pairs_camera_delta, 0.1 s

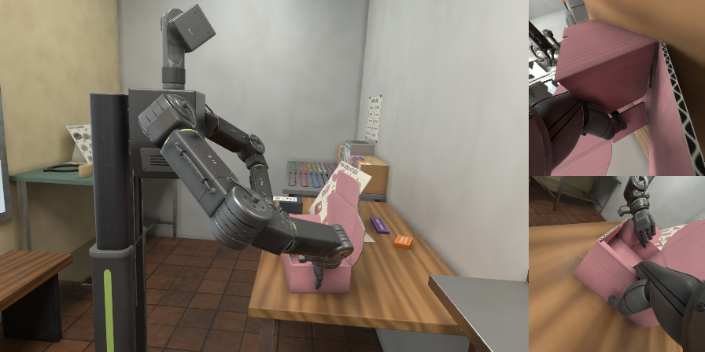R 147 305 996, -4 97 25, -4 -25 97, 5, tips 14 35 102, 17 52 105, 4 53 104, -10 54 101, -22 54 92. L 168 230 1235, 87 42 25, -16 -23 96, 0, tips 14 -33 104, 14 -41 105, 5 -38 53, -9 -36 47, -18 -35 43. Base. Camera 503, 4 -98 -19

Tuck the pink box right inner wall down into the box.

R: position x=+0 y=+16 z=+3 rotation rx=+0.0 ry=+0.3 rz=+0.4 grip=-5 thumb thumb_x=+1 thumb_y=+14 thumb_z=-6 index index_x=+0 index_y=-9 index_z=-3 middle middle_x=+0 middle_y=-3 middle_z=-1 ring ring_x=+0 ring_y=-2 ring_z=+0 little little_x=+0 little_y=-2 little_z=+0 | L: position x=+0 y=+2 z=+0 rotation rx=+0.1 ry=+0.0 rz=-0.4 thumb thumb_x=+9 thumb_y=-38 thumb_z=-27 index index_x=+9 index_y=+33 index_z=-26 middle middle_x=+0 middle_y=+0 middle_z=+0 ring ring_x=+0 ring_y=+0 ring_z=+0 little little_x=+1 little_y=+1 little_z=+1 | base forward=+0 left=+0 turn_left=+0.0
